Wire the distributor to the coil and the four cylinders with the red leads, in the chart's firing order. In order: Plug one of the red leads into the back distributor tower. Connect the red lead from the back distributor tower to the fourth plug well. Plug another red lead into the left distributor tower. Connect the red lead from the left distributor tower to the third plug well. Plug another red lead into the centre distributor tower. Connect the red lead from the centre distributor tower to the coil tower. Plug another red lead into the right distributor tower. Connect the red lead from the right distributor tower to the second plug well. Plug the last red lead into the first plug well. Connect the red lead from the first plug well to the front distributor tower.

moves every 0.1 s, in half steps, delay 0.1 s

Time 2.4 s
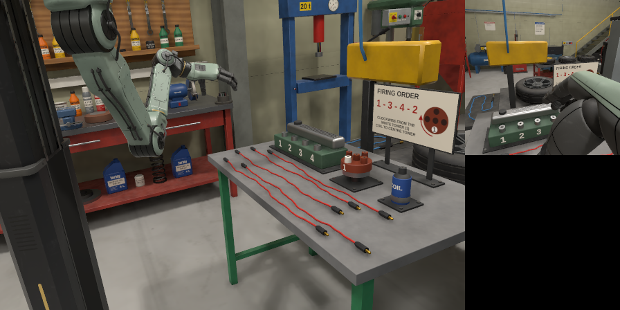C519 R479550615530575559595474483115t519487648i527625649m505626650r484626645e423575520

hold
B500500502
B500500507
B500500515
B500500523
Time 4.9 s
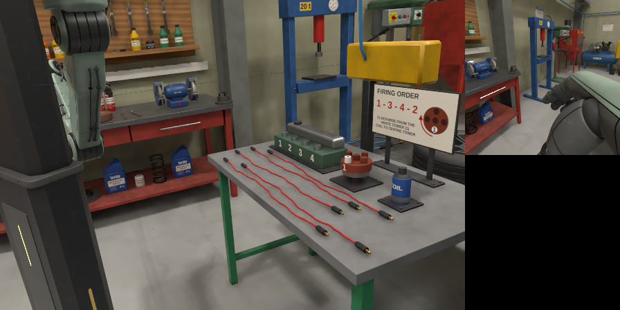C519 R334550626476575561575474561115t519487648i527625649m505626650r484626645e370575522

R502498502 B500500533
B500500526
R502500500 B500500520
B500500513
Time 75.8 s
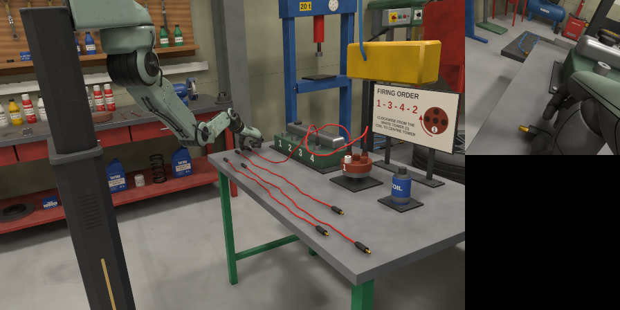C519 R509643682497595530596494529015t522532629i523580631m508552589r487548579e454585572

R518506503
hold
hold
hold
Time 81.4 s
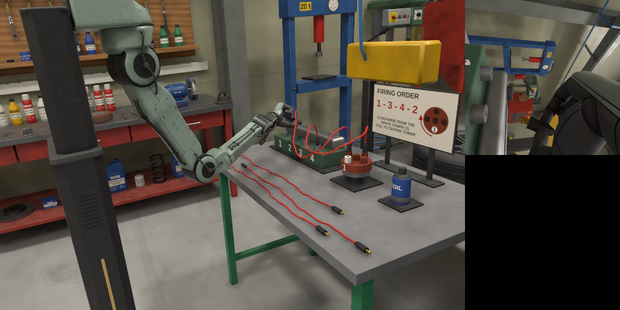C519 R563598641587534534481459589004t523539628i525569630m508554575r486552567e461605535

R537508472471506478500
R534516475469506479500t501513494i502489494
R528526481468508481500t501512495i502490495
R522534487471508482500t501513494i502489494
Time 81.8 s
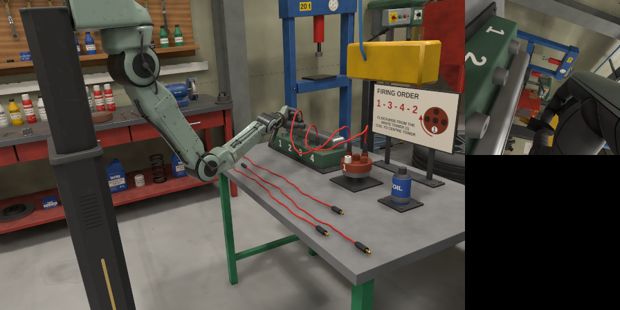C519 R571601635594526523481483597004t523539628i524569630m508554575r486552567e463604535

R515540494479506487500t502516493i503486493
R508540498t501515493
R503530501t501512494i501489494
R500514500t501511495i499490495r501500500
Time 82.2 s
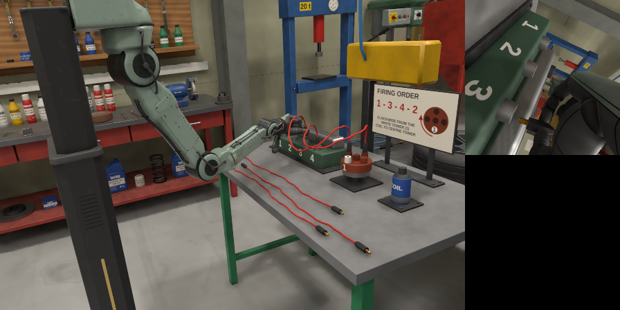C519 R573609634596523518483494598003t523539628i526569630m508554575r486552567e463604536

Rt502511495
Rt502513494i502489494
Rt502511495i502490495
hold
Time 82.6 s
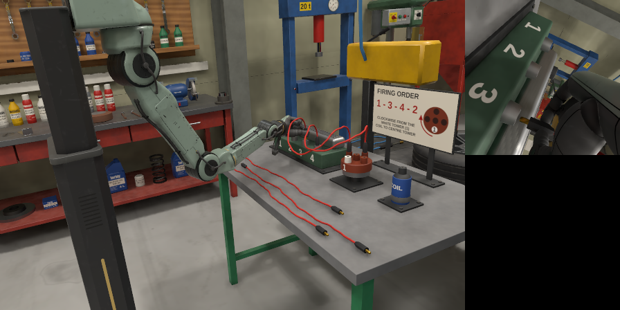C519 R573609634596523518483494598004t523539628i524569630m508554575r487552567e463604536

hold
hold
hold
hold
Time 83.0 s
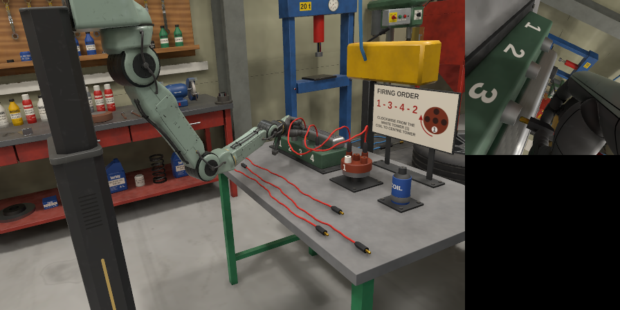C519 R573609634596523518483494598004t524539628i524569630m508554575r487552567e463604536

R498500501497500506500
R498502501495500512500
R498502501t501513494i502488494r500499501
R499506498t501512495i502490495
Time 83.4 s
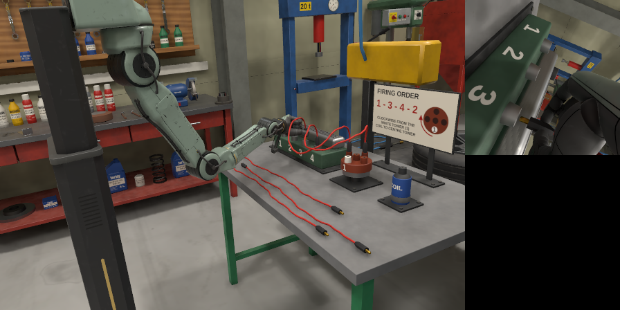C519 R573610635594528517484495598004t524539628i524569630m508554575r487552567e464604536

R499508498
R500508500
hold
hold
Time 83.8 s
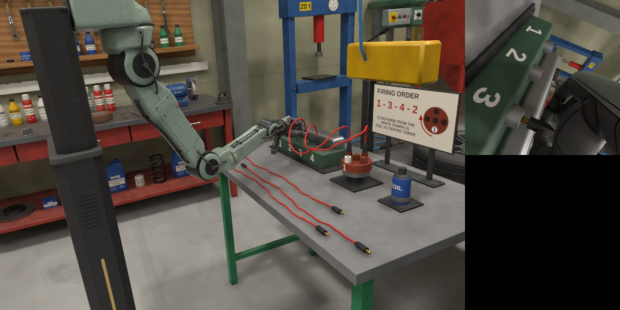C519 R573611635594528517484495599004t523539628i525570631m508554575r487551568e464604536

hold
R501508497
R502516496498498501500
R502520496498492501500t501513494i502488494
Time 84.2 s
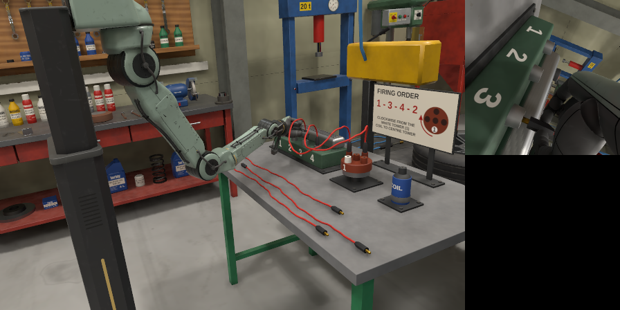C519 R573612634594528518483495598004t523539628i525570631m508554575r487551568e464604536

R502524496498484501500t502515492i503485492m500500501
R505526497500480500500t502519490i503482489
R504524495498476501500t503521489i504480488
R502520496498472501500t505522488i502477485
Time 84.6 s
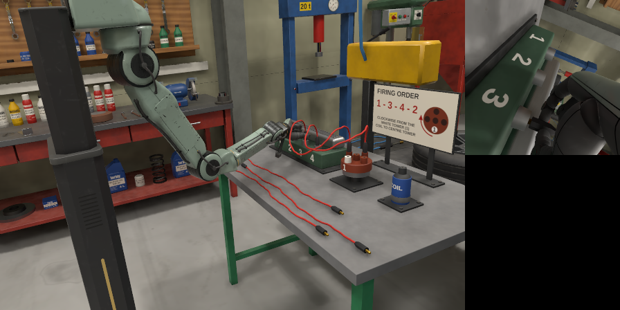C519 R573614635591528531469495595002t520541627i527570630m508554576r487551568e466604534

R504518495498484501500t506523488i503476485
R505514497498508501500
R503512498498524501500
R503510498499524498500
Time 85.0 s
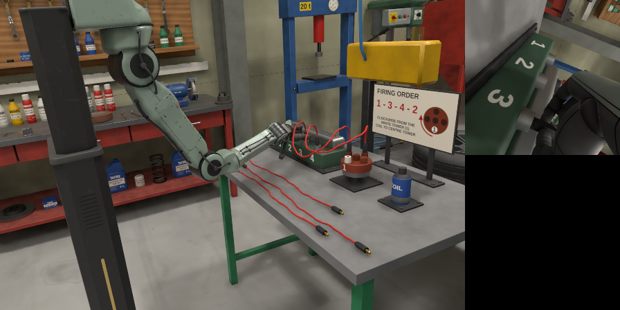C519 R573615634591529529471495596002t520541627i524570630m508554576r487551568e466604534

R503512498499522498500
R503512498500516500500
R503512498500500500500
R504512495498486501500
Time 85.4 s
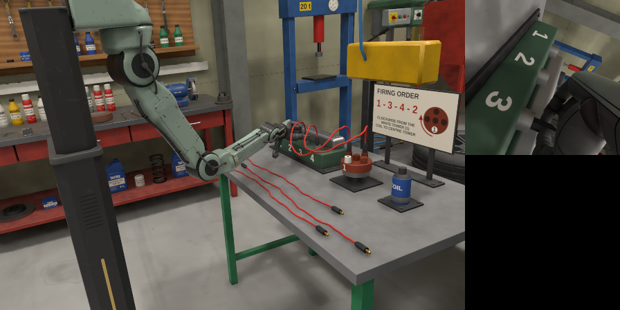C519 R573615634594528521480494598002t520541627i524570630m508554576r487551568e464604535

R503508498498482501500
R502500499
R502492499499496498500
R500488500
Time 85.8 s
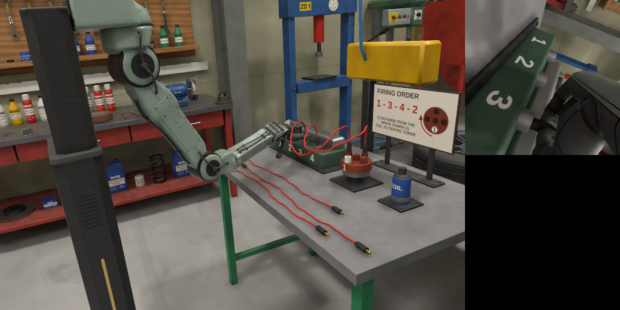C519 R573615635591529528472495596002t521541627i524570630m508554576r487551568e465604534

hold
R502492499
R502496499
hold
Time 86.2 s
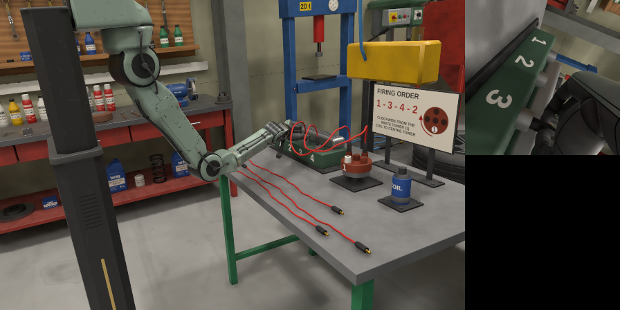C519 R573615635592528529471496596002t521540627i524570630m508554576r487551568e465604534

hold
Rt504517492i503483491
Rt501505498i501494498
Rt500499500i499500500
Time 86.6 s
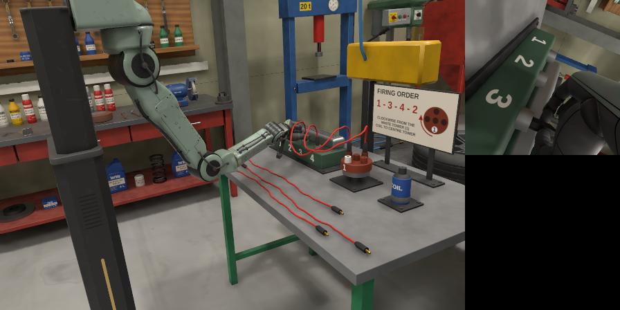C519 R573614635592528529471495596003t522540628i527570631m508554576r487551568e465604534

hold
Rt499500499i499500499
Rt499499499i499500499
Rt499497500i499502499
Rt500492500i499509499m500499504r500499504
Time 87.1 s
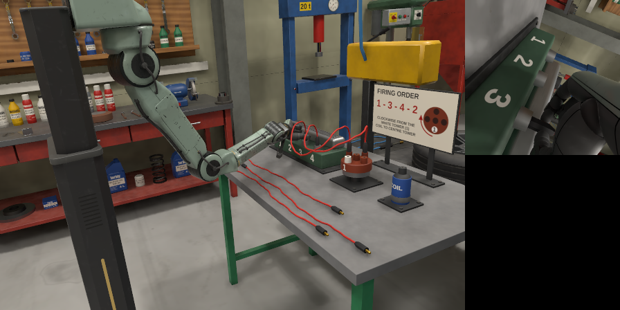C519 R573614635592528529471495596006t522538627i524572631m508554576r487551568e466604534

Rt501490502i499511499m500498508r500499506
Rt501495501i499507500m500498509r500499506
R495500499t501500501i500502500m500500507r500499506
R480488493t500503500i500499500m500501506r500499506
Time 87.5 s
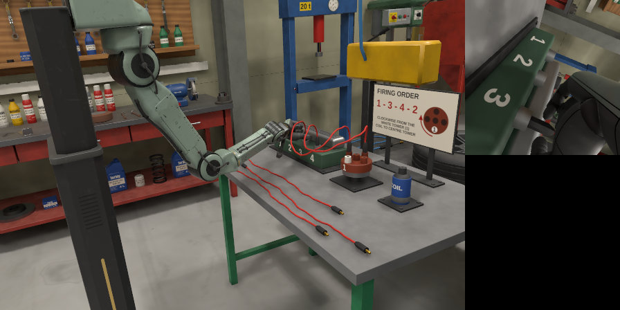C519 R573614634592528529471495596019t522529629i523582630m508552584r487550574e465604534

R461476488501502502500i500499500r500499505
R445466481500506504500r500499503
R436462477498512508500
R428462468496518514500
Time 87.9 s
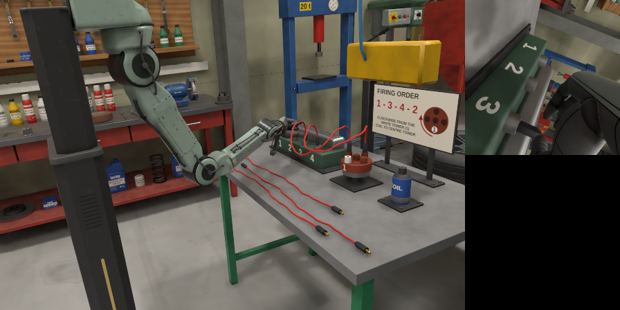C519 R563608631592531526474495597016t522532629i523581630m508553589r487549579e458608530

R421464456497522515500
R417466445498526517500
R415468438498526517500
R419472434500526516500
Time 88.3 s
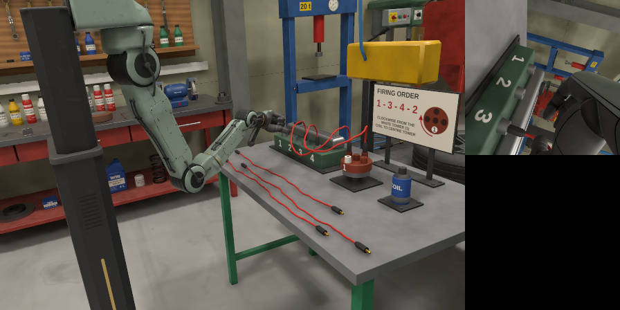C519 R546601620590542510491494599016t522532629i523581630m508553589r487548580e447612525

R424476429500526516500
R431478422500526516500
R441480414499526514500
R454486406501526513500
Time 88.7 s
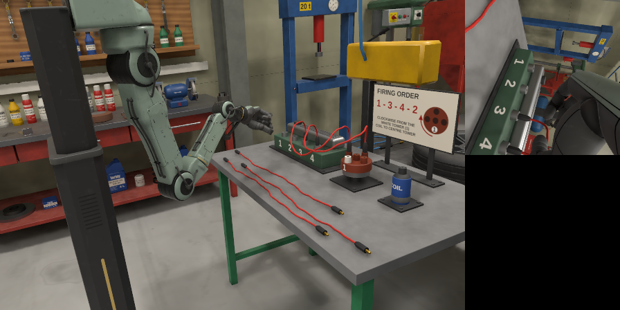C519 R529596603585552495510493599016t522532629i523581630m508553589r487548580e439615518

R469492400502526511500
R485498395502526511500
R498502394502526511500
R513508395501526509500
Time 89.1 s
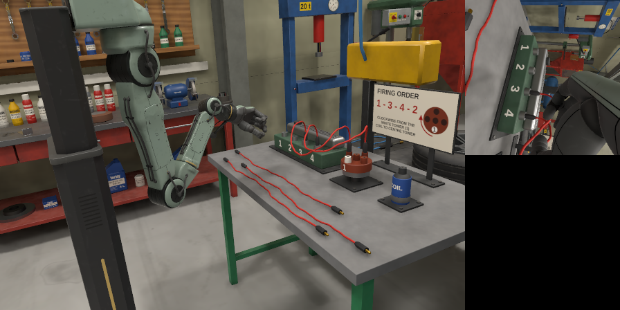C519 R523595580578559481529492595016t522532629i523581630m508553589r487548580e433616509

R524512395500526507500
R534514396500526504500
R541516400501526502500
R547520403501526502500
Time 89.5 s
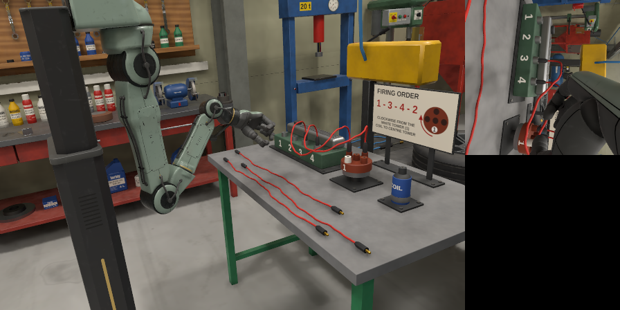C519 R529597557571563468547492588016t522532629i523581630m508553589r487548580e429616503

R551522405498526501500
R555526408497526499500
R559530410499526498500
R564532416498526497500
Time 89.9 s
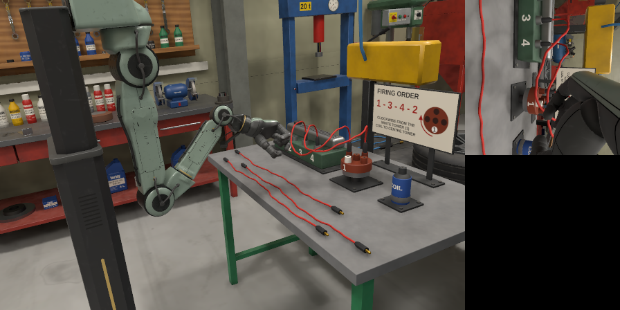C519 R539602536563564455563492578016t522532629i523581630m508553589r487548580e427616502

R571536424498524497500
R580542435495524496500
R587548447495526496500
R583560460494524494500
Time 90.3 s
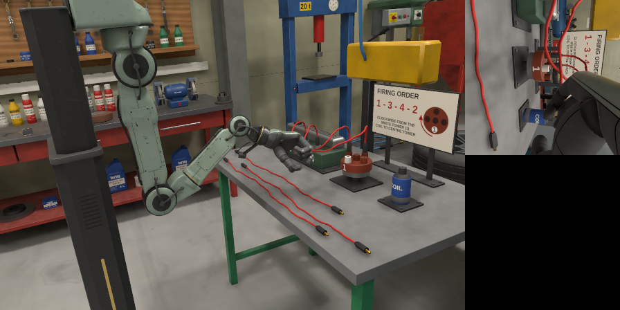C519 R555611519554562443576492564016t522532629i523581630m508553589r487548580e434616505

R576574467494524494500
R557580471495522496500
R539578475497518495500
R523568480497512495500
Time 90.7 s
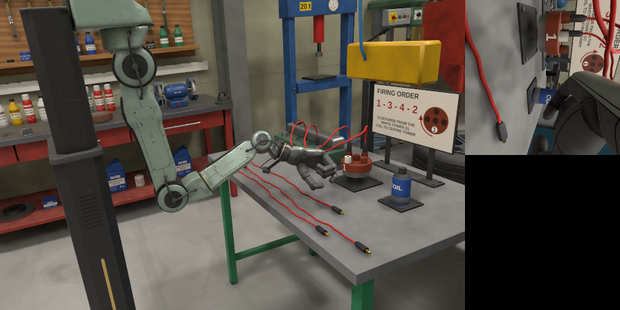C519 R569626512545558432586491550016t522532629i523581630m508553589r487548580e440616506

R514554485
R508534490
hold
hold
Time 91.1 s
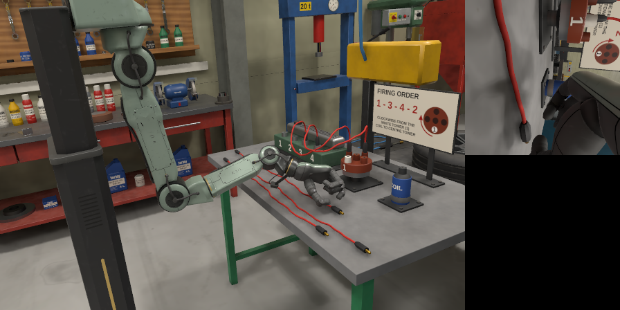C519 R572636509543557430588490547016t522532629i523581630m508553589r487548580e440616506

R500502500
hold
R502504496
R507514484500502500500
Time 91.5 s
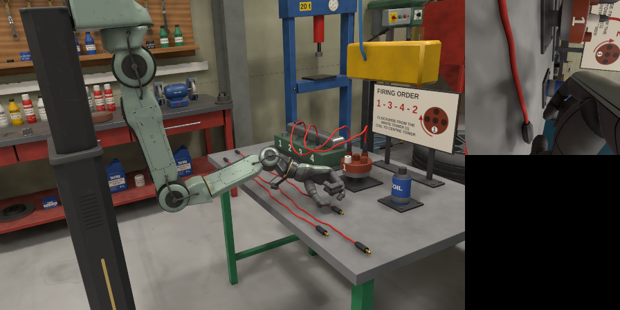C519 R572636508544557430588490547016t522532629i523581630m508553589r487548580e440616506

R514524476500504500500
R510530482
R503530494
R500518500
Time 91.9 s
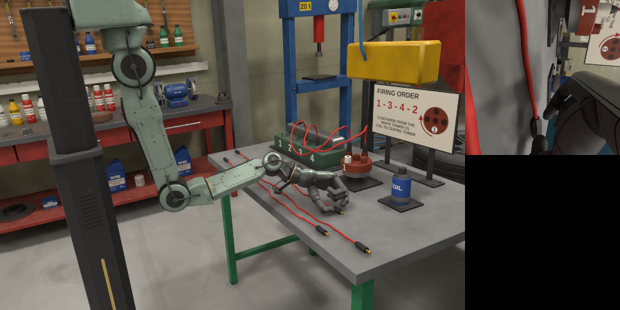C519 R574641505542557429589491545016t522532629i523581630m508553589r487548580e441616506

hold
Rt502500501
hold
Rt502501501i500498500
Rt502504500i501495500
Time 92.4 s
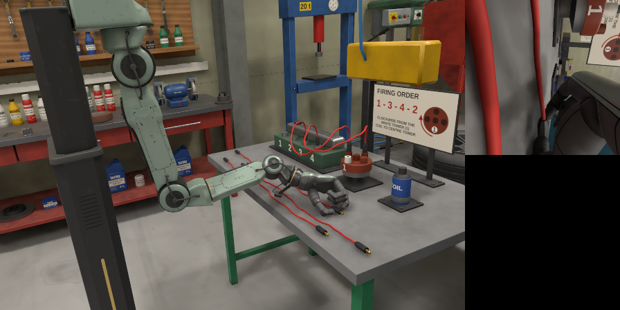C519 R574642505542557429589490545015t520532628i523580630m508553589r487548580e441616506

hold
Rt502504500i501495500
Ri500495500
hold
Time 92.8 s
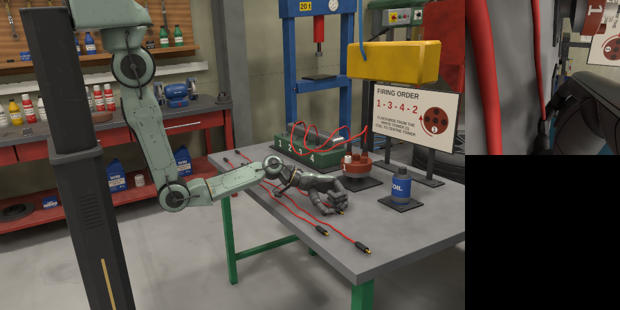C519 R574642505542557429589490545009t521536628i524574630m508553589r487548580e441616506

Rt501502500i500495500
Rt502503500i501495500
Rt502501501i500500501
Rt503508496i502491495m500500499r500500498
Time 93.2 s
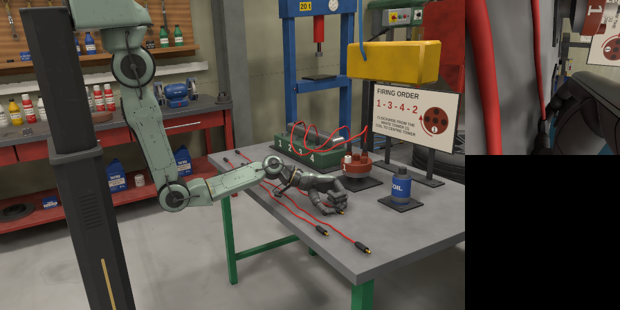C519 R574642505542557430589490545006t521537628i524571631m508553589r487548580e441616506

Rt503518491i503483489m500500496r500500496
Rt504524487i505477484
R497500499m500500496r500500496
R497486499503500498500t505524488i500476485m500500496r500500497
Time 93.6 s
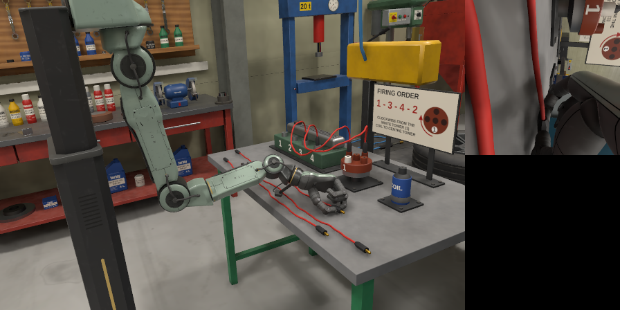C519 R574642505542557430589490545003t520539627i526570630m508553585r487548575e441616506

R499460498507498491500m500500496r500500497
R496442498512498481500t505521489i504479486m500500496r500501497
R496434498520498474500t504517491i503482489m500500496r500501497
R496430498525496471500t503513494i502486492r500501497
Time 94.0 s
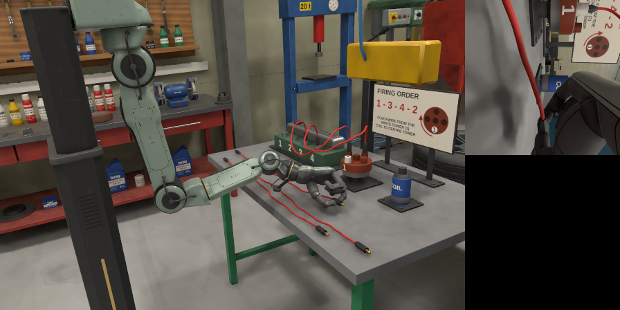C519 R574631505551558436586475545004t521539628i525570631m508553580r487549571e437616505

R496432498526496473500t503512494i502487492m500500497r500501497
R498432497527496475500t503514493i502485491m500500497r500501497
R497432495528496477500t503517491i504483489m500501497
R497430495529498478500t503516492i504484490r500501498
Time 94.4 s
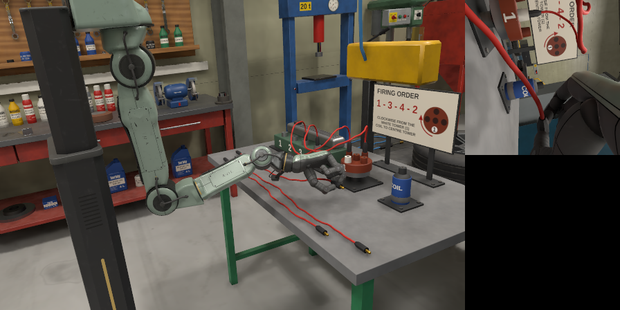C519 R573616505564559450577450539004t522538628i524570631m508553576r487550568e432616503

R498430497530498480500t502512495i502488493r500502499
R499432498532498484500t502515493i503486491
R500432500535498484500t503517492i504483490
R504430502536498486500t503520490i504481488
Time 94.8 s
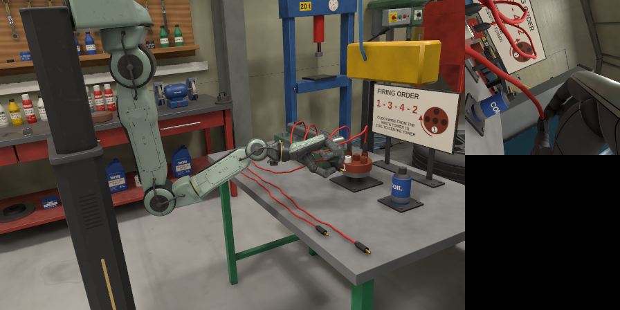C519 R573600505572560467569432525005t522538629i524570631m508554575r487552567e432616503

R507432508535498489500t504522488i505479486
R511434515535498493500t504525486i505477484
R514438524536498495500t504526485i505476483
R519442533537498497500t503522488i504479486
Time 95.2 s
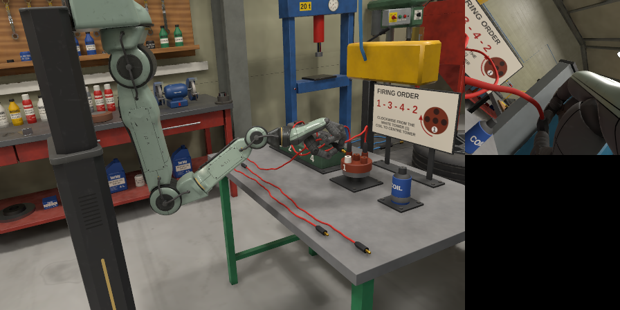C519 R576586509576563485564423506004t521539628i525570631m508554575r487552567e439616503

R523450540537498499500t503517491i503483489m500501498r499501498
R527458547536498502500t503513494i502487492
R530466552535500505500t502511495i501488493m500500499r500500499
R534474554536500509500m500500501r500500501
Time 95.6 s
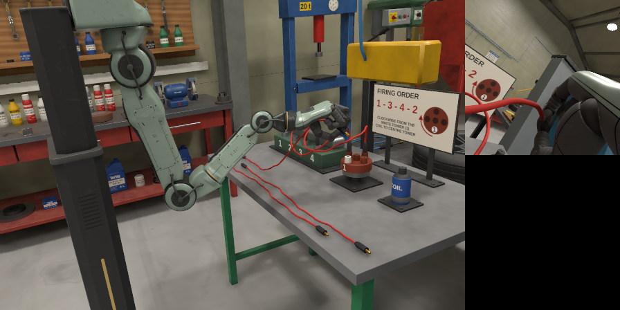C519 R582577520576565503565425485005t522539628i526570631m508555573r486553566e451614506

R534482559537500511500
R535490560536500514500t503514493i503486491r500499501
R536494562532500516500t503517492i503484490m500499501
R539496563532502519500t503519491i502481488
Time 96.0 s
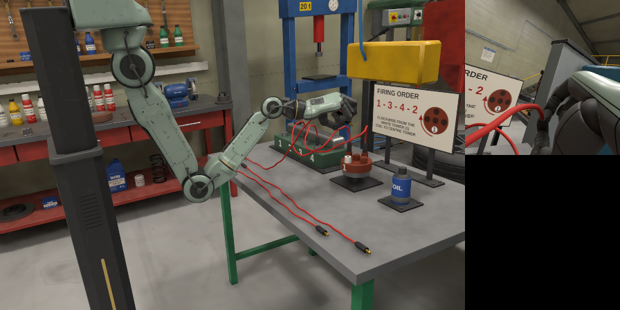C519 R589574534569569521572439467004t521539628i529569631m508555575r486552567e464610511

R539498563531502521500t504521489i500479486
R539500563528502523500t505524487i502477484
R537504564526504524500t506525487i504476483
R537514564525504527500
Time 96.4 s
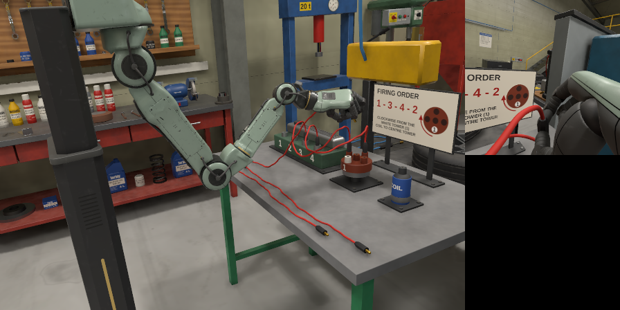C519 R598575549557574536579461453004t521539628i525570631m508554575r486552567e478602518

R538526561522504529500t506525486
R534544550520506530500
R528562539518506531500
R518576527513506530500
